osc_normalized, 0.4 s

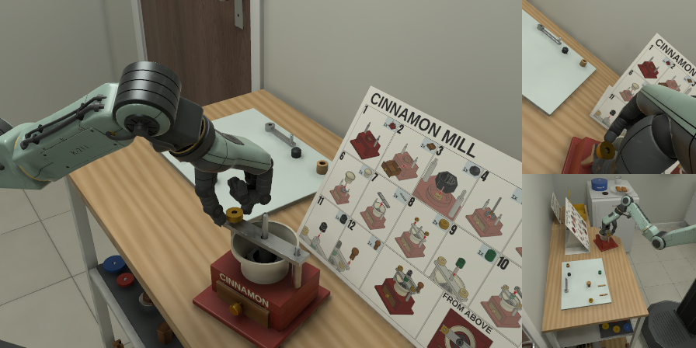R 468 -544 147, 0 0 -100, 99 -10 0, 14, tips 21 34 148, 21 80 150, 8 54 83, -14 50 75. Base. Camera 47 -1087 668, 55 63 -55, 75 -66 0

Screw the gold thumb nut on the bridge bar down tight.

[0.000, 0.000, 0.000, 0.000, 0.000, 0.000, 0.91, -0.123, 0.055, 0.001, 0.115, -0.055, 0.001, 0.000, 0.000, 0.000, 0.000, 0.000, 0.000, 0.000, 0.000, 0.000]
